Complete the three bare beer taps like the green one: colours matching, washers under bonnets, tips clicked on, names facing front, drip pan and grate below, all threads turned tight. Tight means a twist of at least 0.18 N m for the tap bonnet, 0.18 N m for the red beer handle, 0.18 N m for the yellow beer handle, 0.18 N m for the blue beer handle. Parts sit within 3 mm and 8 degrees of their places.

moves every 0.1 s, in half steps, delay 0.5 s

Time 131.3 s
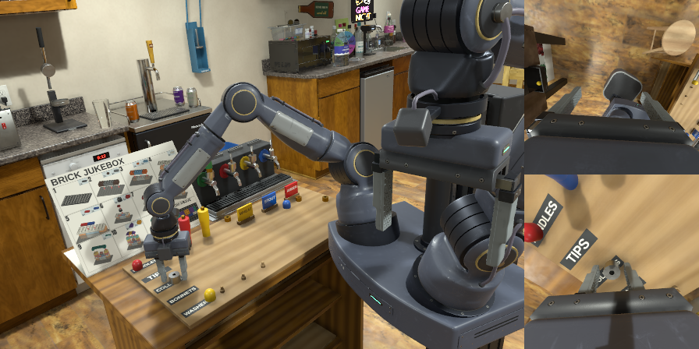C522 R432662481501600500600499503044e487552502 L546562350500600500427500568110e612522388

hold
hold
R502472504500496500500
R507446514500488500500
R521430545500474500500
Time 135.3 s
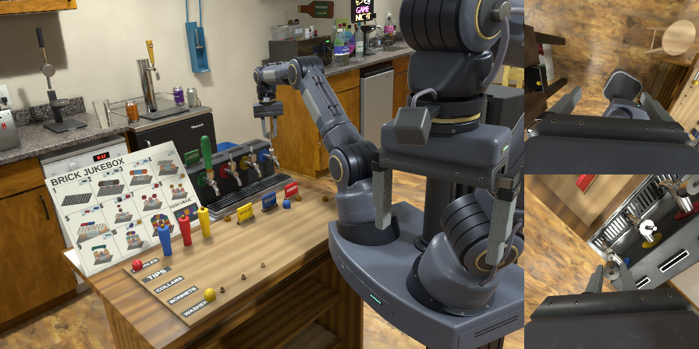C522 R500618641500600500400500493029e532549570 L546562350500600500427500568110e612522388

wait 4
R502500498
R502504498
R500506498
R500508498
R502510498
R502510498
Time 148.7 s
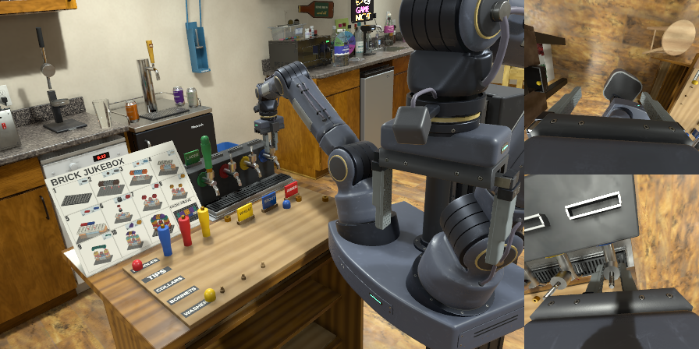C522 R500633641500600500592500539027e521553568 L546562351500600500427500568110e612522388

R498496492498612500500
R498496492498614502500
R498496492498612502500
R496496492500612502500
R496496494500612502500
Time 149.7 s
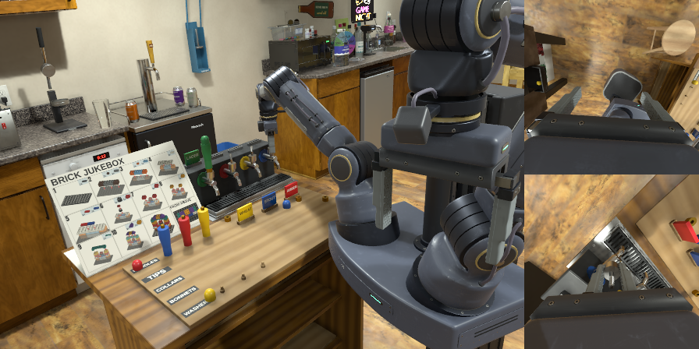C522 R501633641501600500499500400027e513556566 L546562351500600500427500568110e612522388

R496496498502572502500
R498496498500522500500
R502498498500462500500
R504500500500414500500
R504498500500392500500e508492502
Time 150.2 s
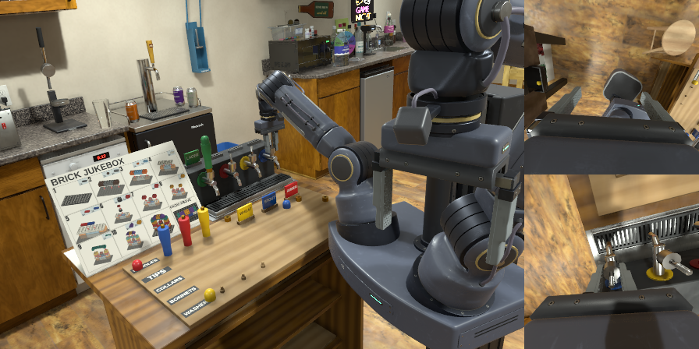C522 R501633641500600500409500459027e509559564 L546562350500600500427500568110e612522388

R502496500500388500500
R500496498500388500500
R502498500500388502500
R504498500500388502500
R504498498500388500500
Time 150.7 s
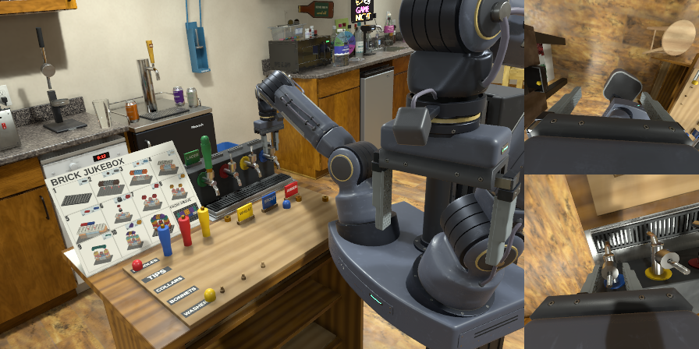C522 R500633640500600500425500434039e510558565 L546562350500600500427500568110e612522388

R502498498500386500500
R500498498500388500500
R502498500500388500500
R502498498500388500500
R502498498500388500500
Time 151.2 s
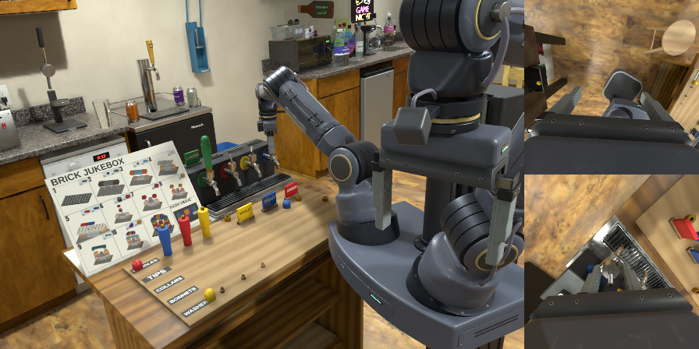C522 R500633641500600500519500402039e513556566 L546562350500600500427500568110e612522388

R502498500500386500500
R502498500500386500500
R502498500500388500500
R502498498500388500500
R502498498500388500500
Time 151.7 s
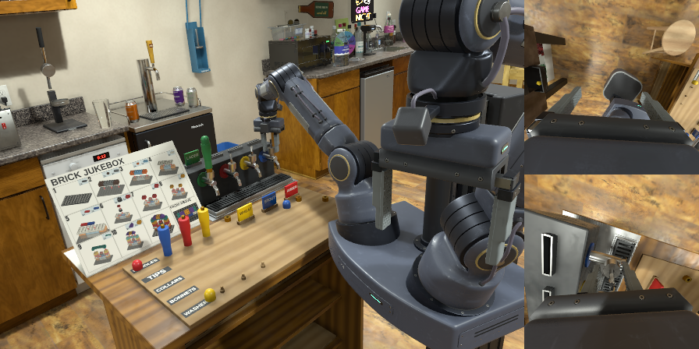C522 R500633640500600500597500477039e518553567 L546562350500600500427500568110e612522388

R502498498500388500500
R502498498500388500500
R502498500500388500500
R502498498500386500500
R502498498500386500500
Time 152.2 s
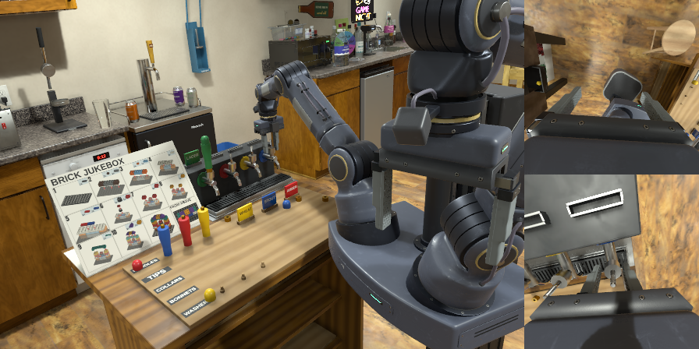C522 R500633641500600500568500574039e522552569 L546562350500600500427500568110e612522388

R500498498500386500500
R502498500500386500500
R502498500500386500500
R502498500500386500500
R502498498500394500481
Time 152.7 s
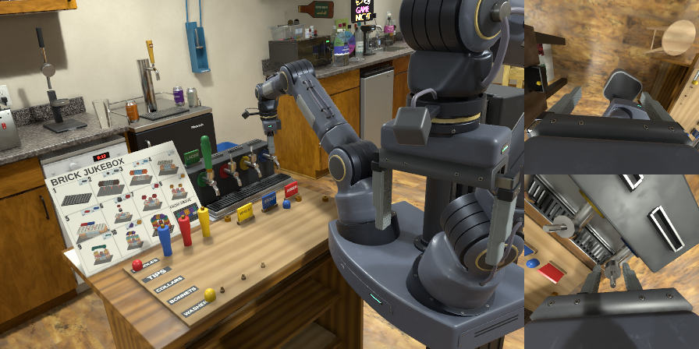C522 R500633640500600500471500596039e526551570 L546562350500600500427500568110e612522388

R500498498500430500500
R502498498500470500500
R500498498500490500500
R500498500
hold
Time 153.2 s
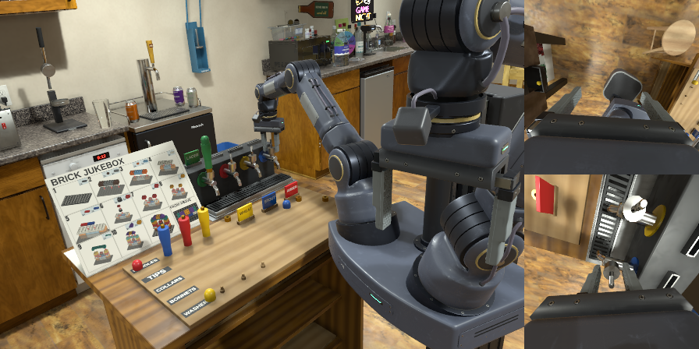C522 R500633640500600500403500524039e530551572 L546562350500600500427500568110e612522388

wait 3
R500498500500548502500
R500498500500594502500
R500498500500614500500
R500498498502612500500
R502498498502612500500
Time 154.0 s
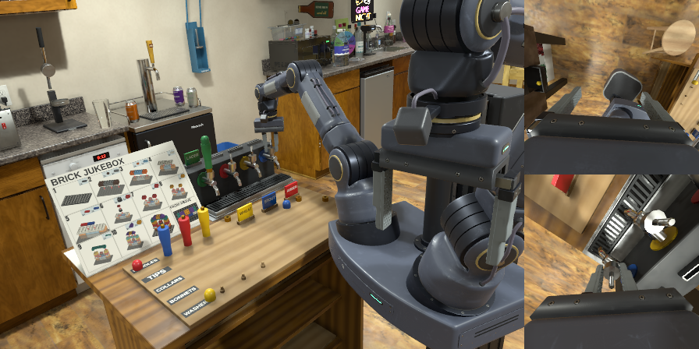C522 R500633640501600500400501510029e531551572 L546562350500600500427500568110e612522388

R502498498500612500500
R504498498500612500500
R504498496500612500500
R504498496500614500500
R504498494500612500500
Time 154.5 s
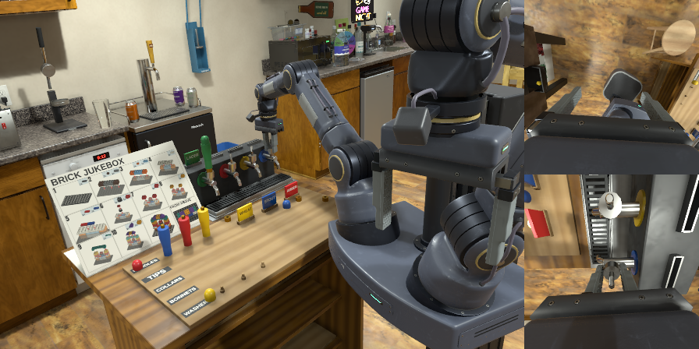C522 R500633641500600500443500582029e527552571 L546562350500600500427500568110e612522388

R504498494500612500500
R504498494500612500500
R504498492500612500500
R502496492498612500500
R501496490498612500500
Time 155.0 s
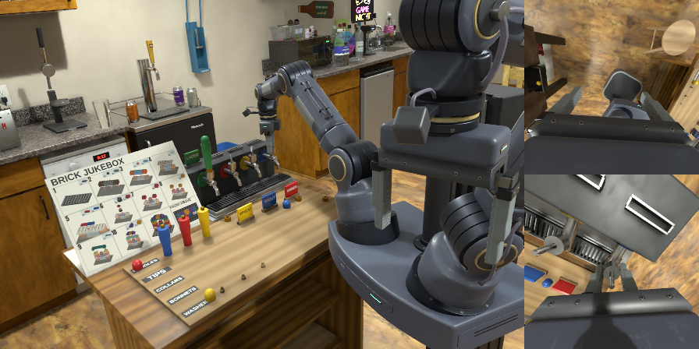C522 R500633641500600500533500594029e524552570 L546562351500600500427500568110e612522388

R499496490498612500500
R499496490498612500500
R499496490498614500500
R497496490498612502500
R498496492498612502500
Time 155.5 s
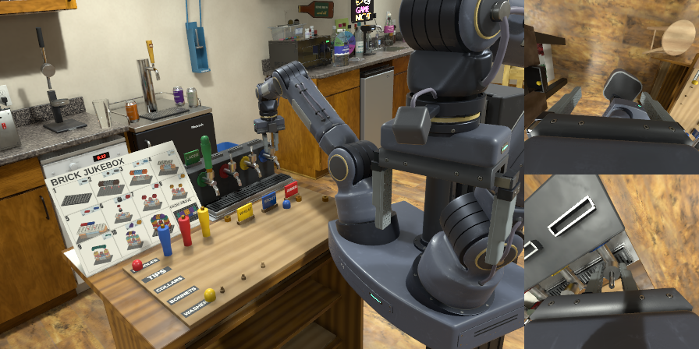C522 R500633642500600501600500508029e519553567 L546562351500600500427500568110e612522388

R496496492498612502500
R496496492498614502500
R496496494500614502500
R494496494500612502500
R494496496500614502500
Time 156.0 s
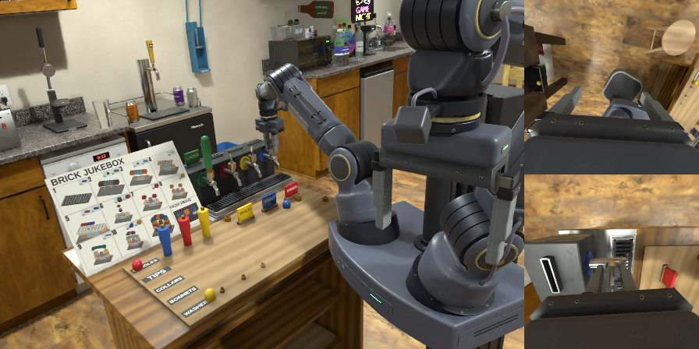C522 R501633641501600501566500425029e516554566 L546562351500600500427500568110e612522388

R494496496500612502500e480514493
R496496496502610502500
R496496498502604502510
R496496498500568500500
R498496498500526500500
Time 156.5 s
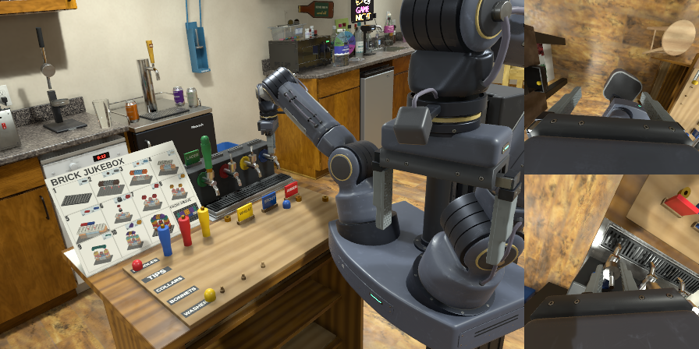C522 R501633641501600500467500405029e512557565 L546562350500600500427500568110e612522388

R498496498502470502500
R500496498502426500500
R502498500500406500500
R502498500500406500500
R504498500500404500500
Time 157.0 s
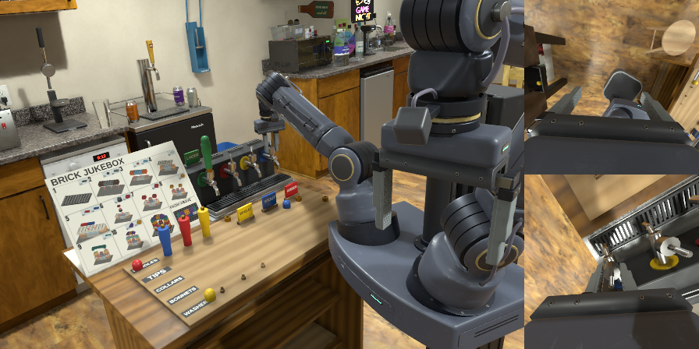C522 R501633640501600499405500468029e508560564 L546562350500600500427500568110e612522388

R502498498500404500500
R502498498500404500500
R502498498500406500500
R502498500500404500500
R502498500500406500500
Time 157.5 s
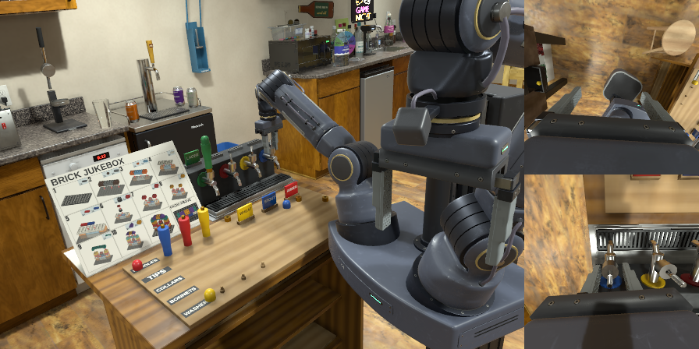C522 R500633641500600500439500420039e510558565 L546562350500600500427500568110e612522388

R502498498500406500500
R502498498500410500477
R502498500500440500500
R502498500500474500500
R502498498500492500500
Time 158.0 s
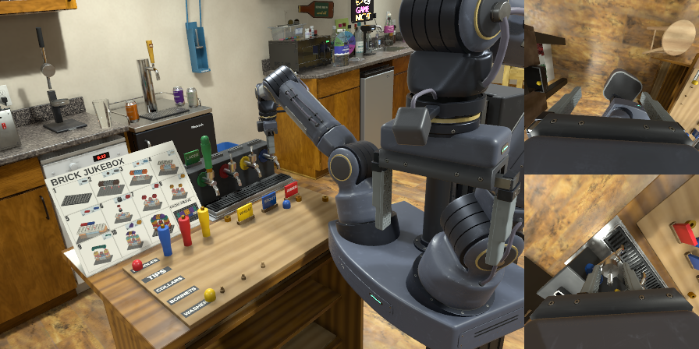C522 R500633640500600500524500403039e514555566 L546562350500600500427500568110e612522388

hold
hold
hold
hold
R502498498500536500500
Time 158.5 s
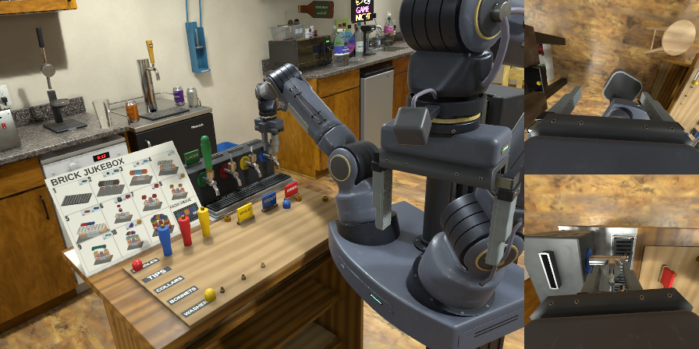C522 R500633641500600500577500436028e516554566 L546562350500600500427500568110e612522388

R502498498500574500500
R502498498500590500500
R502498498500586500500
R504496498500562500500
R504496496500542500500
R504496496500532500500
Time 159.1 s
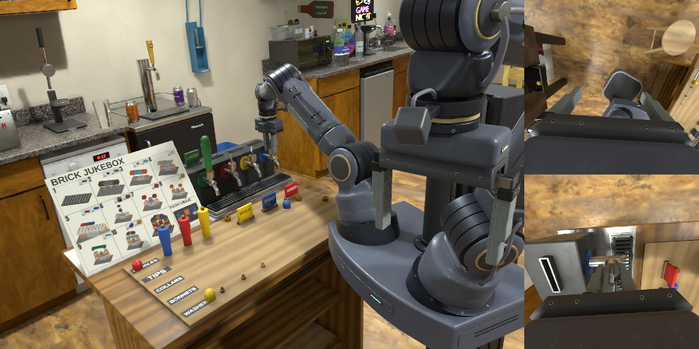C522 R500633641500600500564500423027e516554566 L546562350500600500427500568110e612522388

R504496496500528500500
R504496496500528500500
R504496496500528500500
R504496496500528500500
R504496494500528500500
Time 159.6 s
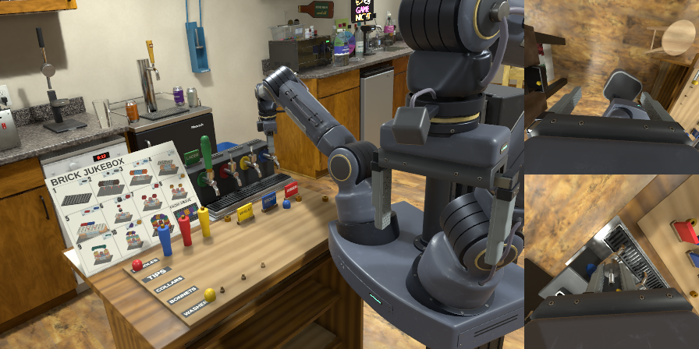C522 R500633641500600500510500401027e513556566 L546562351500600500427500568110e612522388

R504496494500530500500
R504496494500530500500
R504496494500528500500
R504496494500528500500
R504496494500522500500
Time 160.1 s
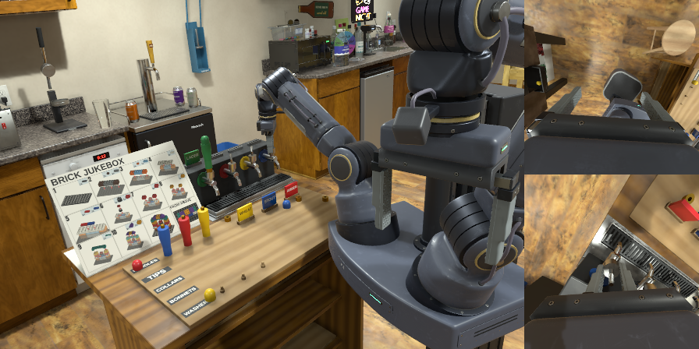C522 R500633641500600500482500402027e512556565 L546562350500600500427500568110e612522388

R502498498500498500500
hold
hold
hold
hold
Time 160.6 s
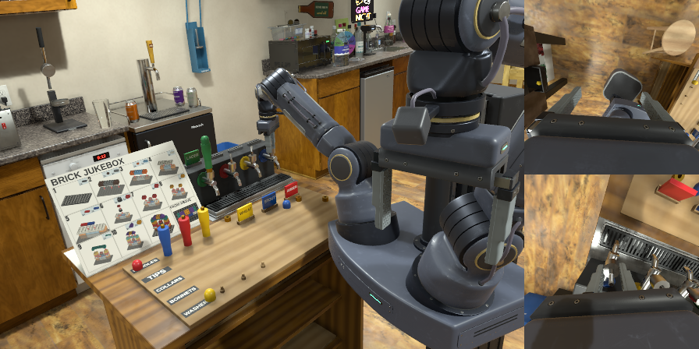C522 R500633641500600500462500408027e512557565 L546562350500600500427500568110e612522388

R502498498500496500517
hold
hold
hold
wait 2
R502470498
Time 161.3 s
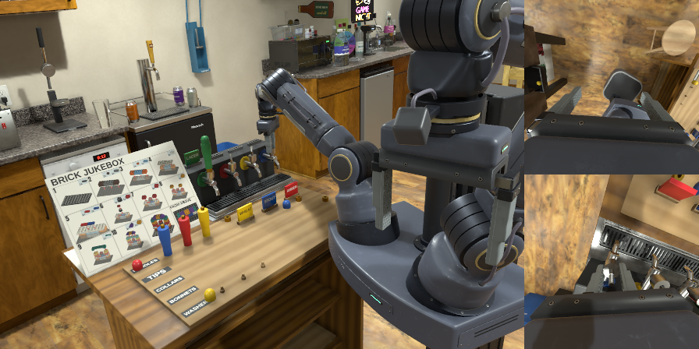C522 R500633641500600500463500407027e512557565 L546562350500600500427500568110e612522388

R504438496
R511406489
R521394479500500500491
R538406460
R555432439
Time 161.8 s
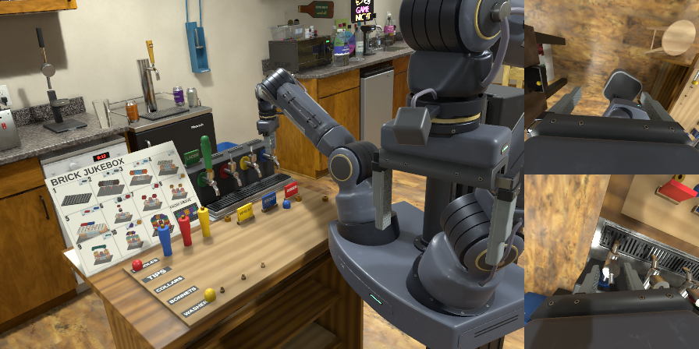C522 R500632641500600500464500407044e512557565 L546562350500600500427500568110e612522388

R562478418
R562514400
R550544393
R536558392
R526570396
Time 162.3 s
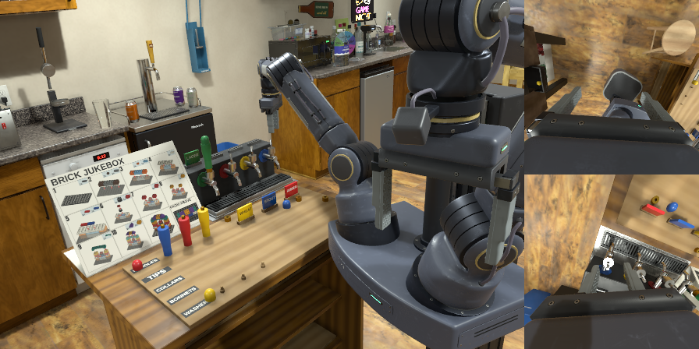C522 R506610635500600501464501407044e516546559 L546562350500600500427500568110e612522388

R519578405
R513590417
R510604429
R507612450
R506612468
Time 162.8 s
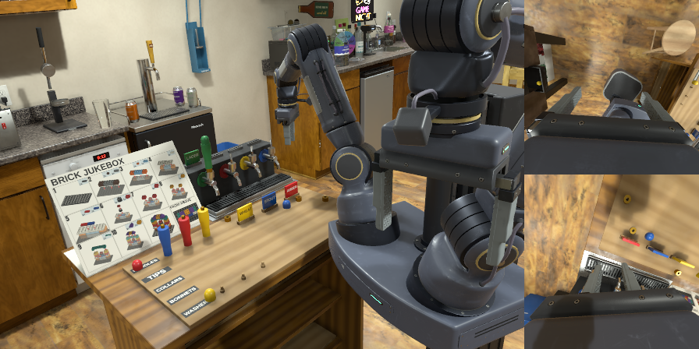C522 R519618608500600501464501407035e531526540 L546562350500600500427500568110e612522388

R507588486
R504558496
R502528498
R502508498
hold
